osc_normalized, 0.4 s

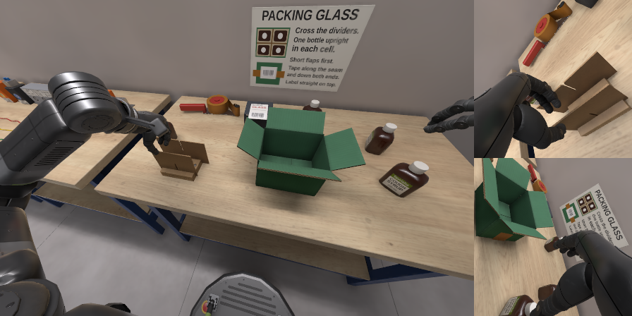R 424 -317 251, 34 -2 -94, 59 78 20, 96, tips 15 -12 123, 21 106 124, 4 106 125, -13 107 122, -28 104 102. L 421 329 136, 0 21 -98, -100 1 0, 24, tips 15 -27 124, 24 -66 125, 6 -65 125, -10 -40 66, -21 -39 59. Base. Head 13 40. Camera 149 19 452, 64 18 -75, 23 -97 -4

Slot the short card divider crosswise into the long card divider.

[0.000, 0.000, 0.000, 0.000, 0.000, 0.000, -1.00, 0.000, 0.000, 0.000, 0.000, 0.000, 0.000, 0.000, 0.000, 0.000, 0.000, 0.000, 0.000, 0.000, 0.000, 0.000, 0.003, 0.006, -0.188, 0.000, 0.000, 0.000, 0.66, 0.001, -0.034, -0.008, 0.000, 0.016, 0.002, 0.000, 0.012, -0.001, 0.000, 0.000, -0.009, 0.006, 0.000, -0.005, 0.000, 0.000, 0.000, 0.000, 0.000]
